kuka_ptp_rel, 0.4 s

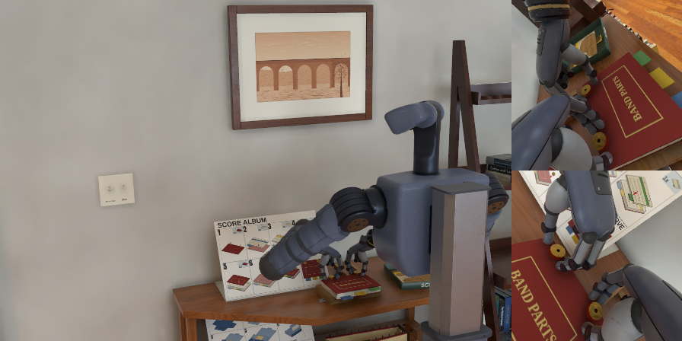R joints 40 24 -64 106 24 -72 39, 495 -8 67, 0 -1 -100, 88 48 -1, 32, tips 15 24 124, 24 70 126, 7 71 125, -10 40 63, -22 39 57. L joints 39 35 -49 94 75 -70 -45, 493 101 68, 0 1 -100, -11 99 1, 33, tips 15 -23 124, 24 -71 125, 7 -70 125, -10 -41 62, -21 -39 57. Torso joints 729. Base. Camera -1315 902 886, 94 -27 -20, -28 -96 -3

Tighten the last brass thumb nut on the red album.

R: PTP_REL {A1 11.52, A2 3.93, A3 -7.34, A4 -11.05, A5 41.01, A6 14.38, A7 -52.87}
R: GRIP(32.2)
R: SET_ring({ring_x 0.1, ring_y 0.0, ring_z 1.7})
R: SET_little({little_x -0.5, little_y 0.1, little_z 1.1})
L: PTP_REL {A1 -13.13, A2 -3.34, A3 7.94, A4 14.49, A5 -37.58, A6 -0.77, A7 49.31}
L: GRIP(32.4)
L: SET_ring({ring_x 0.1, ring_y -0.1, ring_z 2.3})
L: SET_little({little_x -0.5, little_y 0.0, little_z 1.0})
